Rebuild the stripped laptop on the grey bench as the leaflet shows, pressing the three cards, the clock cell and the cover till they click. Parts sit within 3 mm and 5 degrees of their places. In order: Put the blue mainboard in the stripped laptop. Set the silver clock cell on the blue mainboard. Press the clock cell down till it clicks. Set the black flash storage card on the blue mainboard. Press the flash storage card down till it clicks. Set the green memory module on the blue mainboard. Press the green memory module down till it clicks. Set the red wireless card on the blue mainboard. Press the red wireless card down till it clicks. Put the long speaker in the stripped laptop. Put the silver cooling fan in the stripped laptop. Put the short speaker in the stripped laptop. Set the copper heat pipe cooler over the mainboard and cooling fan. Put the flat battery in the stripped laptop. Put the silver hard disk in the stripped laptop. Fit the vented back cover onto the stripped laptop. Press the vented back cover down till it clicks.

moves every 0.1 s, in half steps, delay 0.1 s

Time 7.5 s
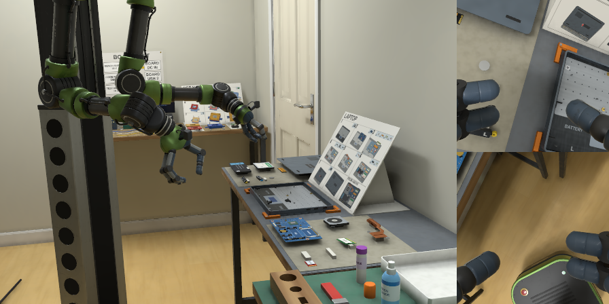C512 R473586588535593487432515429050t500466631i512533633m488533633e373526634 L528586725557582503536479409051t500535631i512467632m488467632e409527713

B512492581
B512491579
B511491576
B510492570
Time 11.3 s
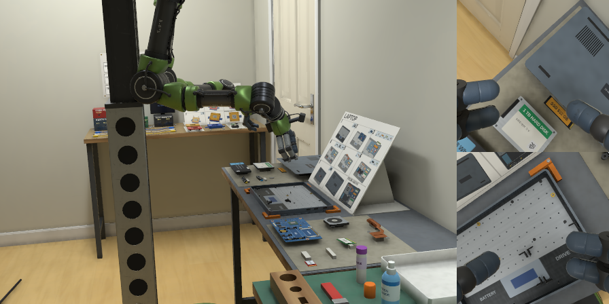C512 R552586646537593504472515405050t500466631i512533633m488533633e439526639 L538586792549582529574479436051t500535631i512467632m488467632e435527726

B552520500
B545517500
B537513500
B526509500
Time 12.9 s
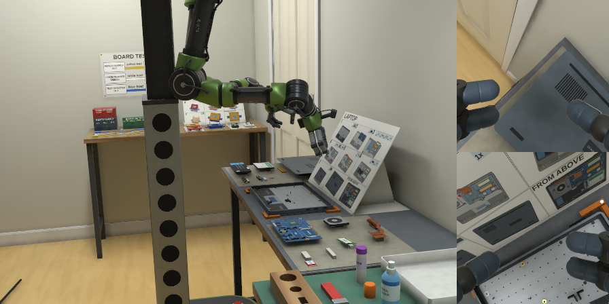C512 R576586659537593504472515405050t500466631i512533633m488533633e466526654 L562586806549582529573479436051t500535631i512467632m488467632e462527741

R482516448501520506500 L486500500515524510500
R479522432503524509500 L482500499518530513500
R476526419502530511500 L480500499522534516500
R476530411502532512500 L478500499524538516500
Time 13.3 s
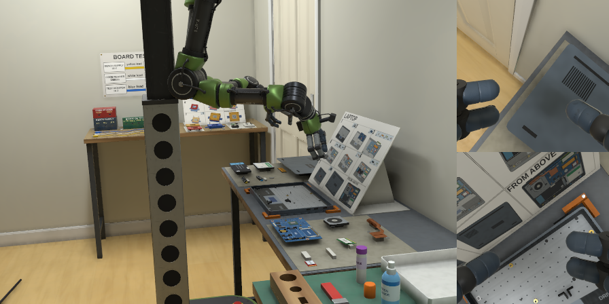C512 R573589651534594502462515409050t500466631i512533633m488533633e466526657 L560586805549582529565488425051t500535631i512467632m488467632e462527741

R476530407502534512500 L478500499524540516500
R474530407502534512500 L476500498523540518500
R472530408502534512500 L476498498523540518500
R468528410504536513500 L476498500523538518500
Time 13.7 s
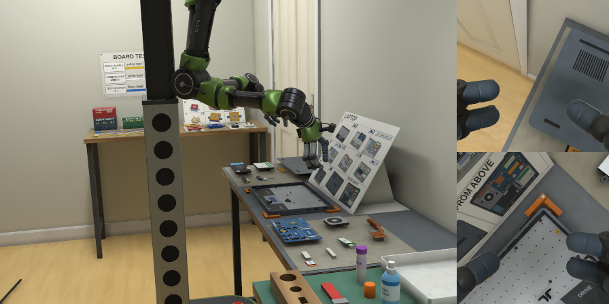C512 R569593637528596498445514418050t500466631i512533633m488533633e469526662 L556586805548583530548504413051t500535631i512467632m488467632e463528741

R463528413504536513500 L476500500523538518500
R459526414504536511500 L476500498523538518500
R454526418504536511500 L476500498523540518500
R452524419505536509500 L478500499524540516500
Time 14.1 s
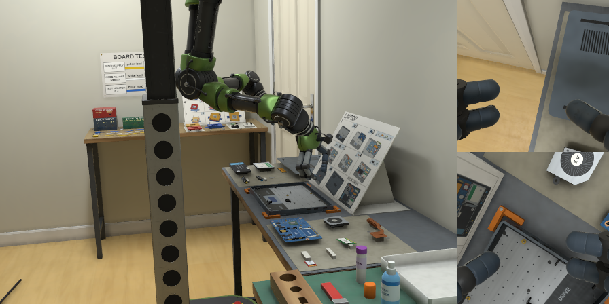C512 R563598623521598496430512430050t500466631i512533633m488533633e474527666 L552586805547583531528519406051t500535631i512467632m488467632e464528741

R450524421505536509500 L476500498524540516500
R445524424505536509500 L476500498524540516500
R443522426505536509500 L476500498523538518500
R441522428507536509500 L476500498523538518500
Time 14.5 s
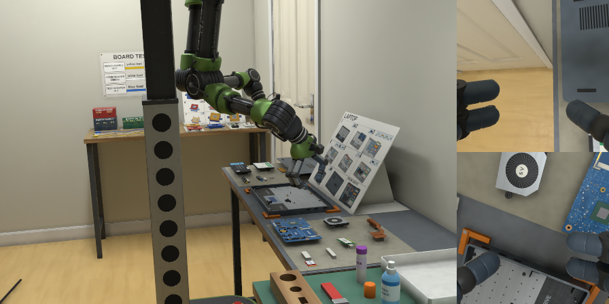C512 R555602611516599496417511445050t500466631i512533633m488533633e479527668 L549586805547583532505533406051t500535631i512467632m488467632e463528741

R441522426507536507500 L478500499525538518500
R439522425507536507500 L476500498525540518500
R437522425507534507500 L476498498523540518500
R437522423507534507500 L476498498524538516500
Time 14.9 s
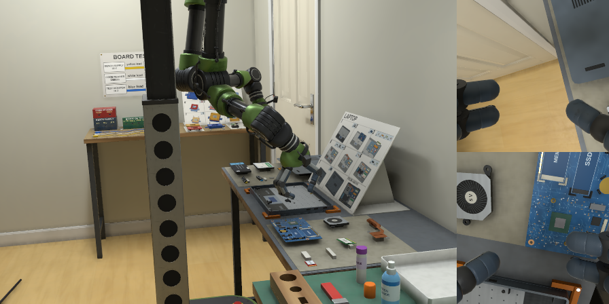C512 R546606600512599498408510463050t500466631i512533633m488533633e485528668 L545586805546583533482545413051t500535631i512467632m488467632e462528741

R441522426507532505500 L478498499522536516500
R446520431505528505500 L480500499522534514500
R455516442505522505500 L482500499518530513500
R467512456503516505500 L484500499517524511500
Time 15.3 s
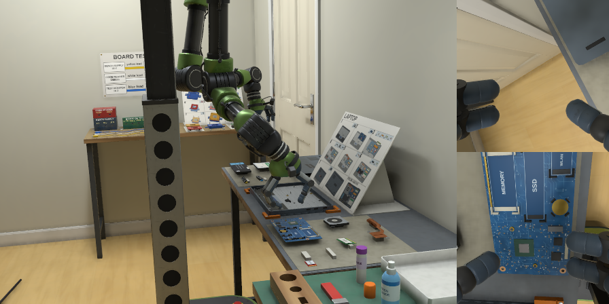C512 R537609588509600500403509479050t500466631i512533633m488533633e491529664 L542586805546582534462553424051t500535631i512467632m488467632e461527741

R478508472502510502500 L490500500511516508500
hold
hold
hold
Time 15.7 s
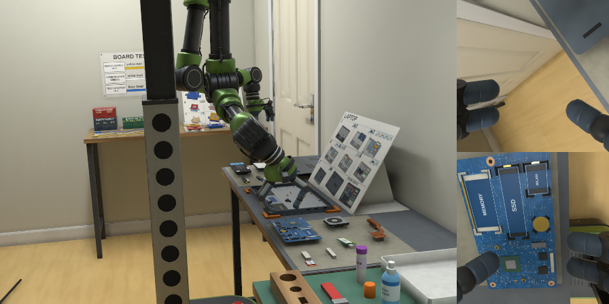C512 R534610584508600501401508485050t500466631i512533633m488533633e493530660 L541586805546582535453556431051t500535631i512467632m488467632e459527740

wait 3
R500500502
hold
hold
R503522509
R506548515502498502500
R507568517
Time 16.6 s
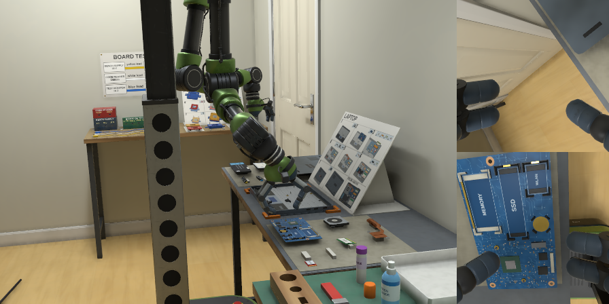C512 R534611584508600501401508485050t500466631i512533633m488533633e492530661 L541586805546582535453555431051t500535631i512467632m488467632e459527741

R506572515
R502562511500498500500
R501548506
R500528502
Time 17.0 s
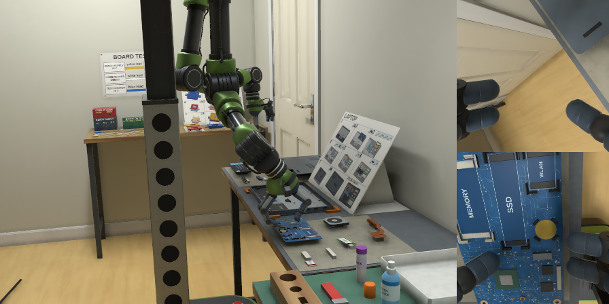C512 R535622587506600502401507484050t500466631i512533633m488533633e493530658 L541586805546582535453555431051t500535631i512467632m488467632e459527741

R500514502
hold
hold
hold
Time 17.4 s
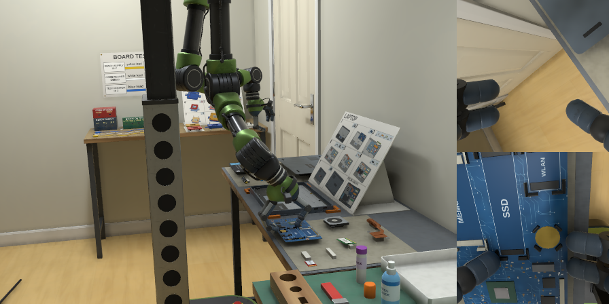C512 R535625587507600501402507484050t500466631i512533633m488533633e493530656 L541586805546582535453555431051t500535631i512467632m488467632e459527741

R498502500i500495498m500495498
hold
Ri500501500m500501500
R500502500t500503499i500501501m500501501
Rt500505498i500499500m500499500
Rt500504499
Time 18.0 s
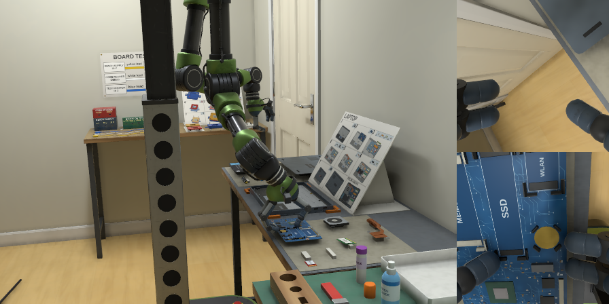C512 R535625587507600501402507484049t500466631i512532632m488532632e493530656 L541586805546582535453555431051t500535631i512467632m488467632e459527741

Rt500503499
Rt500503498i500497498m500497498
Rt500503498
hold
Rt500504499i500497499m500497499
R500494500i500496499m500496499
R500482500
R500464500
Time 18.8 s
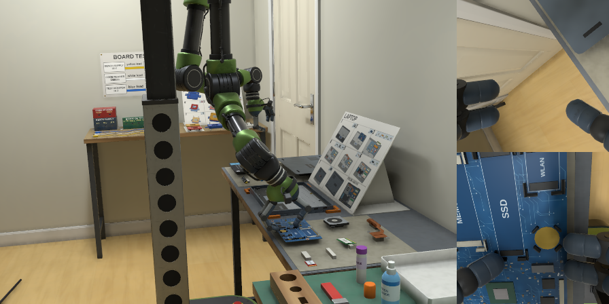C512 R535625587507600501402507484044t500469629i512531630m488531630e493530656 L541586805546582535453555431051t500535631i512467632m488467632e459527741

R501444504500500502500
R516436529
R533436558499500504500
R552454591499500506500
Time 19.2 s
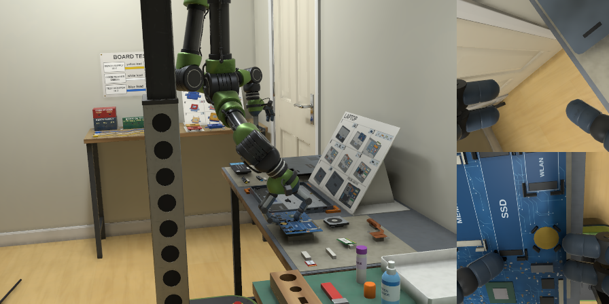C512 R536619587506600501402506484044t500469629i512530630m488530630e492530660 L541586805546582535453556431051t500535631i512467632m488467632e459527741

R567474612499502506500
R573490625499502506500
R574496631499502504500
R565498638501500504500
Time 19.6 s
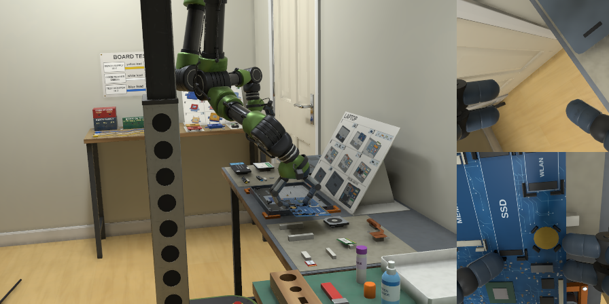C512 R545613603502600501401502484044t500469629i512530630m488530630e484528668 L541586805546582535453555431051t500535631i512467632m488467632e459527741

R555498638505500507500
R540498628514500516500
R528500614522502526500
R515500610528502529500
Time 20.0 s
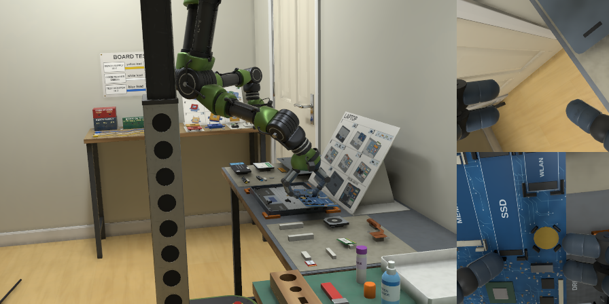C512 R554613624497600502401497484044t500469629i512530630m488530630e472526665 L541586805546582535453555431051t500535631i512467632m488467632e459527741

R506500614526502526500
R496502617515502510500
R490506614498502489500
R487516595486502471500
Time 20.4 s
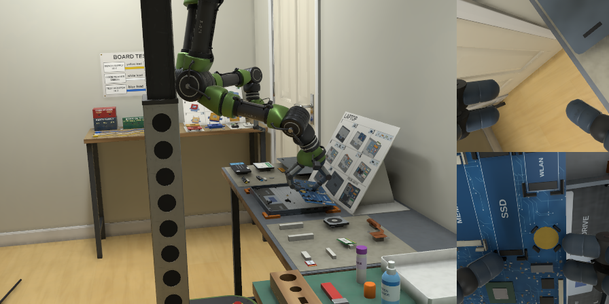C512 R556613642483597515402486484044t500469629i512530630m488530630e472527657 L541586805546582535453555431051t500535631i512467632m488467632e459527741

R487526571480502462500
R491534543482500463500
R494538523487500470500
R498530512491500480500
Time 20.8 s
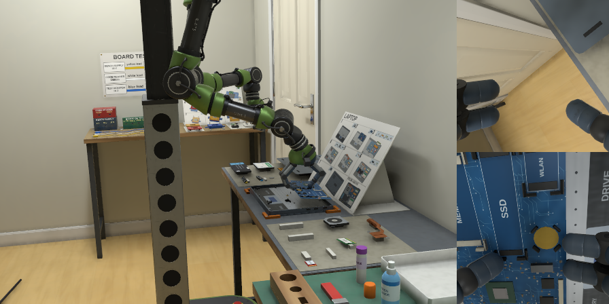C512 R555616654498600505401499486044t500469629i512530630m488530630e461524650 L541586805546582535453555431051t500535631i512467632m488467632e459527741

R499518506496500489500
hold
hold
hold
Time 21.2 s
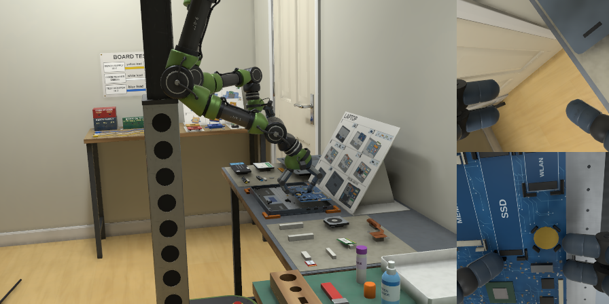C512 R555620655507600502401507486044t500469629i512530630m488530630e459523646 L541586805546582535453555431051t500535631i512467632m488467632e459527741

hold
R494512497500498498500
R488524496500496498500
R488530496500496498500
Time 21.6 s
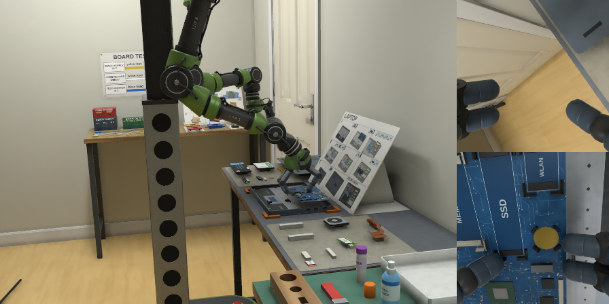C512 R555621655507600502401507486044t500469629i512530630m488530630e459523646 L541586805546582535453555431051t500535631i512467632m488467632e459527741

R492528497
hold
hold
hold
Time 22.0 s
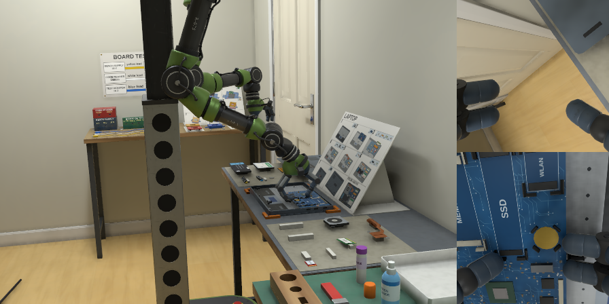C512 R554625655508600502402508484044t500469629i512530630m488530630e460524647 L541586805546582535453555431051t500535631i512467632m488467632e459527741

hold
R500500500
Rt500503500i500498500m500498500
Rt500499502i500501502m500501502
Rt500496503i500504503m500504503
R498500500
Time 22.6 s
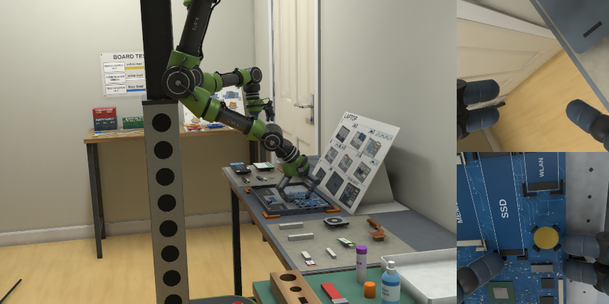C512 R554626655508600502402508484044t500469630i512530631m488530631e460524647 L541586805546582535453555431051t500535631i512467632m488467632e459527741

Ri500504502m500504502
Rt500499500i500501500m500505502
hold
Rm500506503
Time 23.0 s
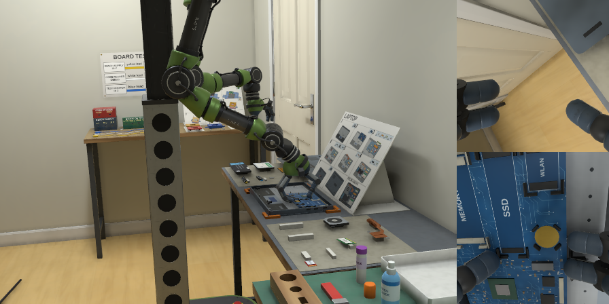C512 R554625655508600502402508484050t500465632i512534633m488531632e460524647 L541586805546582535453555431051t500535631i512467632m488467632e459527741

hold
Rm500507502
Rm500507502
Rm500508502
R496500499t500504498i500496498m500500499
R496486499t500512498i500488498m500490499
R496464501503498496500m500489498
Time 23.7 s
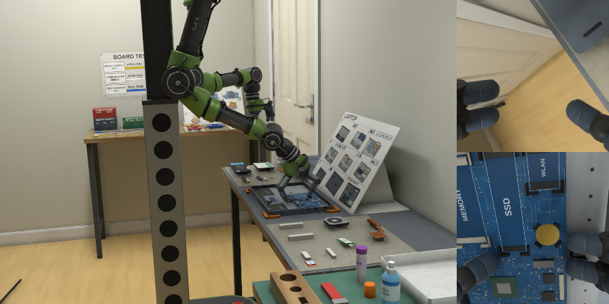C512 R554625655508600502402508484049t500466632i512533633m488532632e460524647 L541586805546582535453555431051t500535631i512467632m488467632e459527741

R497438506506490489500t500501499i500499499m500498499
R494424513509482481500t500504498i500497499m500496499
R491434531510470477500t500502499m500499499
R488452551510462475500t500505499i500496499m500496499
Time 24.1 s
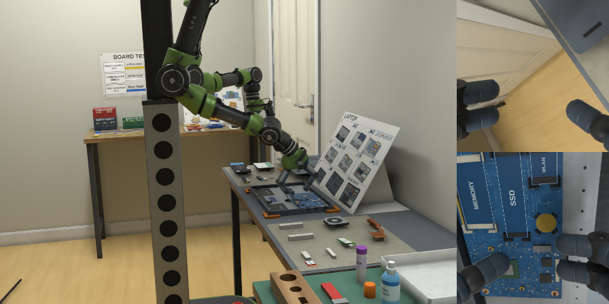C512 R553618656512599505403512480034t500474630i512525631m488525631e455522649 L541586805546582535453555431051t500535631i512467632m488467632e459527741

R488470565510456475500t500505499i500496499m500496499
R486482573508454475500
R486486577508454475500t500500501i500499500m500500501
R484488576508454473500t500498501i500500501m500500501
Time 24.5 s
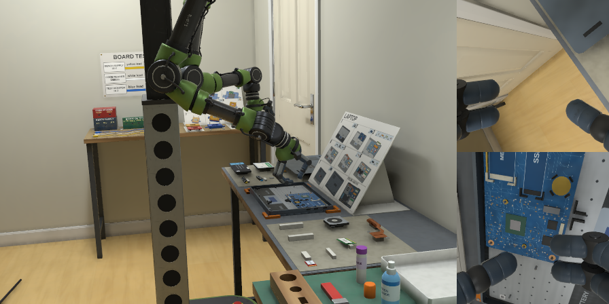C512 R552612664522597513412526461023t500480628i512521630m488521630e449519647 L541586805546582535453555431051t500535631i512467632m488467632e459527741

R483490578508454473500
R483492578507456471500
R483492578507456469500
R483494578505458468500
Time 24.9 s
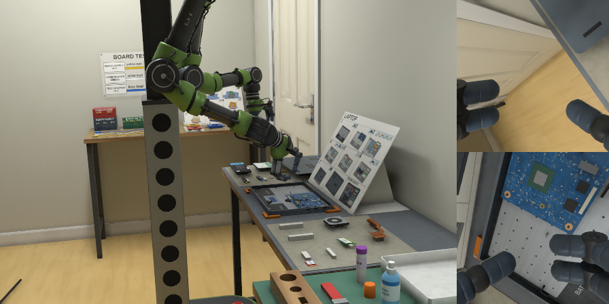C512 R550610677532592523428539442025t500478629i512521631m488521631e449518640 L541586805546582535453555431051t500535631i512467632m488467632e459527741

R483496578502458472500
R485498579497458479500
R486500577489458492500
R488500575481458503500
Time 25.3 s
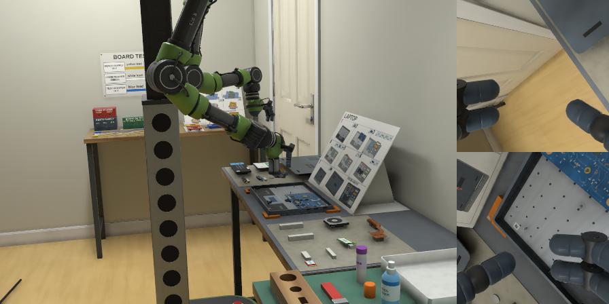C512 R547609689539586532450549428025t500478629i512521631m488521631e454519630 L541586805546582535453555431051t500535631i512467632m488467632e459527741

R488500573476458510500
R491500571471458514500
R491502571471460516500
R491504569469460515500
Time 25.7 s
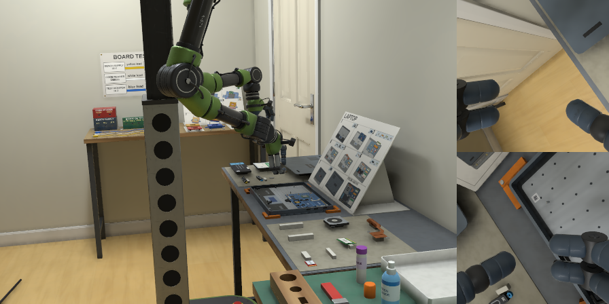C512 R545609701529591530467539414025t500478629i512521631m488521631e463522626 L541586805546582535453556431051t500535631i512467632m488467632e459527741

R491506567469460515500
R489508567469460515500
R489508567469460515500
R489508569469460515500
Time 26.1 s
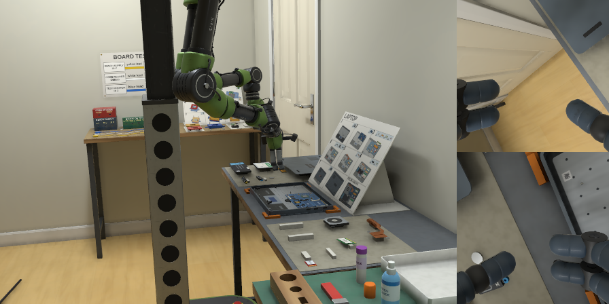C512 R544610712516597520485522404025t500478629i512521631m488521631e475526629 L541586805546582535453555431051t500535631i512467632m488467632e459527741

R489506569469460515500
R490506565471462516500
R491504557476468512500
R493504543482474511500
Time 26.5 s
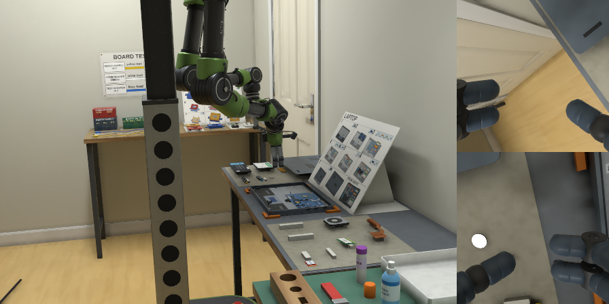C512 R542612722506600506505505400025t500478629i512521631m488521631e487530639 L541586805546582535453555431051t500535631i512467632m488467632e459527741

R494502527489484506500
R496500514
R497500504498496502500
hold
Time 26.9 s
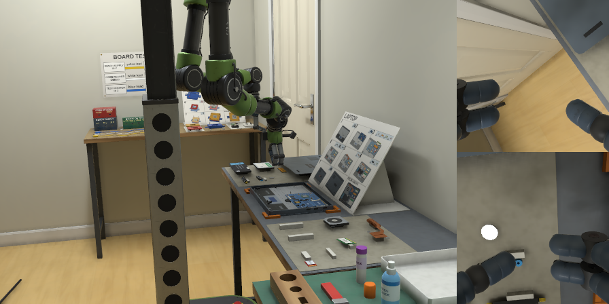C512 R541613728501600498516498401025t500478629i512521631m488521631e493531646 L541586805546582535453555431051t500535631i512467632m488467632e459527741

hold
hold
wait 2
R498498498
hold
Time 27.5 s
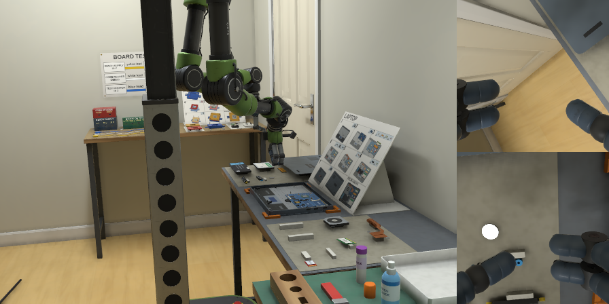C512 R541613728500600497517497402025t500478629i512521631m488521631e494531647 L541586805546582535453555431051t500535631i512467632m488467632e459527741

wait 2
B500501500
B499509502
B498521506
B497531508
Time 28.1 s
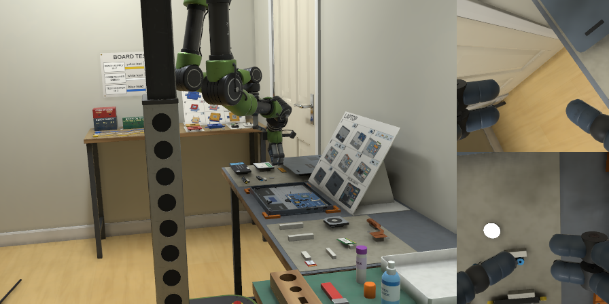C512 R541613729500600498517498402025t500478629i512521631m488521631e493531648 L540586806545582535453556431051t500535631i512467632m488467632e459527742

B497531508
B498521505
hold
hold
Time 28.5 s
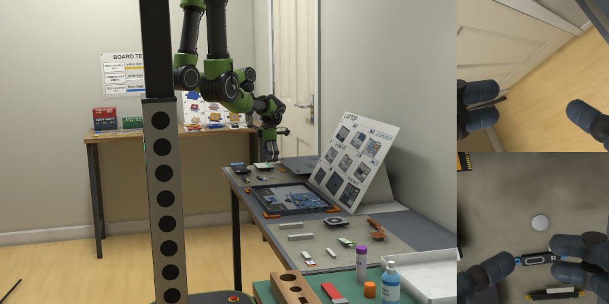C512 R537613744501600497519496402025t500478629i512521631m488521631e492531660 L535587821545582535455555430051t500535631i512467632m488467632e455527752

hold
hold
hold
hold
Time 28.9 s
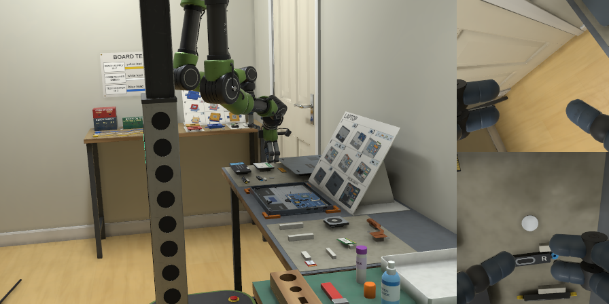C512 R538613740500600498519498402025t500478629i512521631m488521631e491531659 L536586817545582536454556431051t500535631i512467632m488467632e455527752

hold
hold
hold
hold
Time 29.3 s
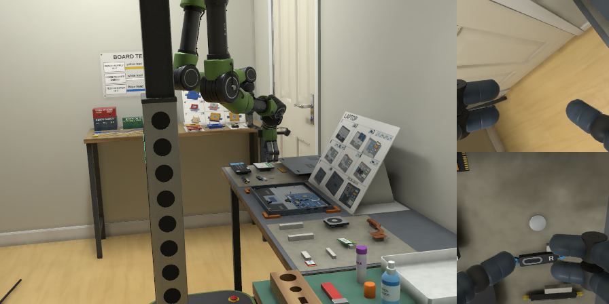C512 R537613742501600497519497402025t500478629i512521631m488521631e492531659 L535587819545582536455555430051t500535631i512467632m488467632e455527752

hold
hold
hold
R500518498
